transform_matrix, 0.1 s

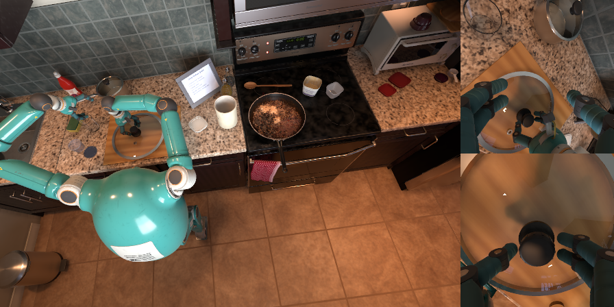R 454 93 77, 0 -1 -100, 83 -55 1, 49, tips 0 -34 145, 12 33 147, -12 33 146. L 495 251 256, 50 -16 -85, 64 -60 49, 74, tips 0 46 146, 12 -45 147, -12 -45 147. Base. Camera -285 -485 1124, 44 3 -90, -9 -99 -8
right matrix: 0.555 0.832 0.003 0.454 0.832 -0.555 -0.011 0.093 -0.008 0.008 -1.000 0.077; gripper: 0.049; thumb: 0.000 -0.034 0.145; index: 0.012 0.033 0.147; middle: -0.012 0.033 0.146
left matrix: 0.587 0.636 0.501 0.495 0.785 -0.598 -0.160 0.251 0.198 0.487 -0.851 0.256; gripper: 0.074; thumb: 0.000 0.046 0.146; index: 0.012 -0.045 0.147; middle: -0.012 -0.045 0.147
base: 0.000 0.000 0.000

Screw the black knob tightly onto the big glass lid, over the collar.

right matrix: 0.072 0.997 0.008 0.453 0.997 -0.072 -0.012 0.093 -0.012 0.009 -1.000 0.077; gripper: 0.050; middle: -0.012 0.034 0.146
left matrix: 0.587 0.637 0.500 0.495 0.785 -0.599 -0.160 0.251 0.198 0.486 -0.851 0.256; gripper: 0.075
